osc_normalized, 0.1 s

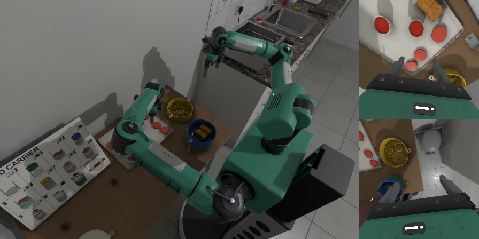R 525 -339 310, 0 0 -100, 0 -100 0, 110. L 643 2 100, 0 0 -100, 51 -86 0, 79. Base. Camera 93 538 1034, 36 -52 -78, -76 -65 8

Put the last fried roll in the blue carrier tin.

[0.000, 0.000, 0.000, 0.000, 0.000, 0.000, -1.00, 0.132, 0.074, -0.038, 0.002, 0.000, -0.127, -0.45, 0.000, 0.000, 0.000]
